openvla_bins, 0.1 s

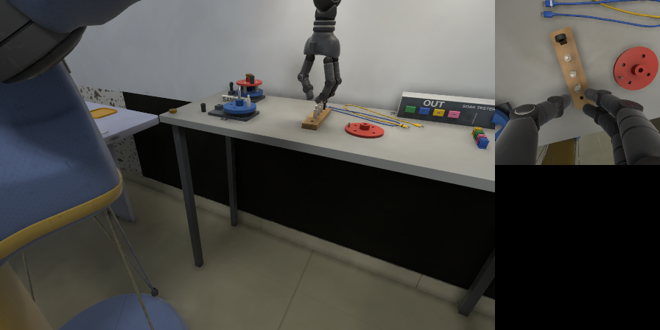R 217 -222 817, 1 87 48, 65 36 -67, 20, tips 0 -22 177, 15 20 178, -15 21 178. Base. Camera 1152, -2 -87 -48

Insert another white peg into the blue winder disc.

128 135 132 128 128 128 34 128 128 128 128 128 128 128 128 128 128 128 128
